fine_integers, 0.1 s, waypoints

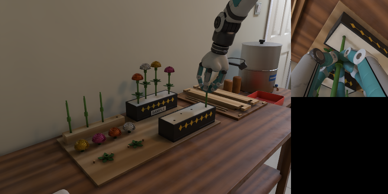R 511 -382 160, 22 -8 -97, 60 80 7, 8, tips 0 -11 146, 12 -3 147, 8 10 146, -7 10 147, -11 -3 147. Base. Camera 278 477 441, 49 -80 -34, -86 -51 -2
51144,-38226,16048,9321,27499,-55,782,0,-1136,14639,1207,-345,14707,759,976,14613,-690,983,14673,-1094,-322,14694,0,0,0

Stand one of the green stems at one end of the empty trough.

51126,-38189,13151,9328,27565,-187,0,0,464,13623,-1203,432,13057,-478,-896,13113,692,-919,13174,1250,434,13063,-7,-17,0
